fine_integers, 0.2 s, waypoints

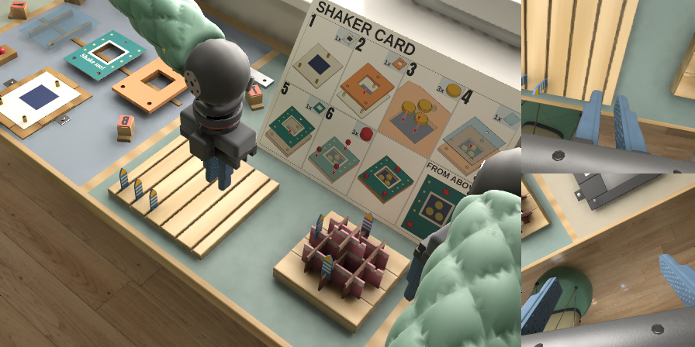R 634 -577 283, 0 0 -100, 0 -100 0, 110. L 634 -141 132, 1 0 -100, 22 -98 1, 16. Camera 223 -719 903, 45 52 -73, 79 -61 5
63362,-57666,28313,-31396,-3,22,11000,63422,-14107,13205,31170,3494,104,1552

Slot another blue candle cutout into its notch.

63373,-57651,28325,-31397,-6,31,11000,60551,-10107,12113,31176,3635,-36,1552
